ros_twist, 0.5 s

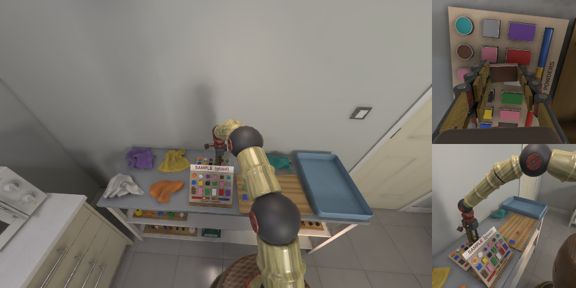R 753 -6 872, 0 -1 -100, -99 14 0, 41. Base. Camera 62 173 1742, 70 -16 -69, -22 -98 0

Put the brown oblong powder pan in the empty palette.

twist: {linear: {x: 0.035, y: 0.218, z: -0.016}, angular: {x: 0.01, y: 0.00, z: -0.21}}
gripper: {position: 0.035}
cmd_vel: {linear: {x: 0.000, y: 0.000}, angular: {z: 0.000}}
